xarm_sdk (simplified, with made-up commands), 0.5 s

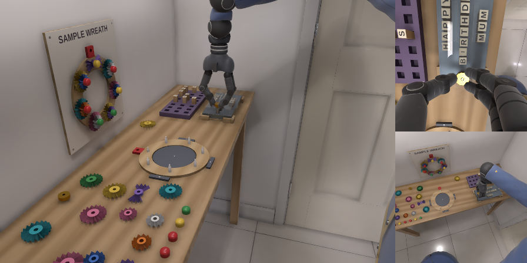R 761 -382 72, 0 0 -100, -96 -27 0, 13, tips 0 -19 176, 15 16 178, -15 17 178. Base. Camera 218 540 478, 51 -74 -45, -83 -56 0
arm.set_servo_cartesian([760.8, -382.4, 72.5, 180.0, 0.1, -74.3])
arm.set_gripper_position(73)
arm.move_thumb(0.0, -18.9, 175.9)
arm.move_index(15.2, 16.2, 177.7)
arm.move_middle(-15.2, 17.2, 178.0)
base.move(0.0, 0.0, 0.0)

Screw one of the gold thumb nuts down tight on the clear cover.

arm.set_servo_cartesian([760.0, -386.2, 72.8, 180.1, -0.3, -128.5])
arm.set_gripper_position(2)
arm.move_thumb(0.0, 0.6, 167.7)
arm.move_index(15.2, 1.2, 171.5)
arm.move_middle(-15.2, 1.8, 171.7)
base.move(0.1, 0.0, 0.0)
